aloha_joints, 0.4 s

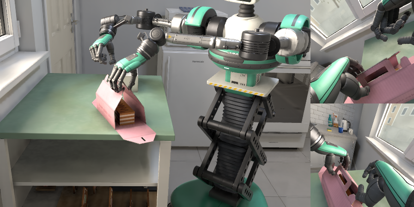R joints 79 94 -67 108 109 -42 9, 516 -356 187, 15 42 -89, 98 7 20, 10, tips 17 29 106, 17 65 107, 7 43 74, -10 40 66, -21 39 60. L joints 99 -10 -89 61 63 -57 52, 562 -245 137, 3 -13 -99, -88 47 -9, 41, tips 15 -19 124, 20 -75 125, 4 -75 125, -13 -74 122, -28 -73 109. Torso joints 229. Base. Camera 1428 485 506, -78 -52 -36, -57 82 4
[1.735, -0.171, -1.559, 1.058, 1.102, -1.002, 0.911, 0.43, 0.015, -0.019, 0.124, 0.020, -0.075, 0.125, 0.004, -0.075, 0.125, -0.013, -0.074, 0.122, -0.028, -0.073, 0.109, 1.381, 1.636, -1.170, 1.890, 1.898, -0.726, 0.164, 0.11, 0.017, 0.029, 0.106, 0.017, 0.065, 0.107, 0.007, 0.043, 0.074, -0.010, 0.040, 0.066, -0.021, 0.039, 0.060, 0.229, 0.000, 0.000, 0.000]

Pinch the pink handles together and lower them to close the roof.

[1.735, -0.173, -1.559, 1.055, 1.103, -1.001, 0.910, 0.14, 0.017, -0.035, 0.124, 0.022, -0.057, 0.122, 0.004, -0.067, 0.127, -0.013, -0.073, 0.121, -0.028, -0.072, 0.109, 1.381, 1.635, -1.170, 1.888, 1.899, -0.726, 0.162, 0.11, 0.018, 0.028, 0.106, 0.017, 0.065, 0.107, 0.007, 0.044, 0.074, -0.010, 0.040, 0.066, -0.021, 0.039, 0.060, 0.229, 0.000, 0.000, 0.000]
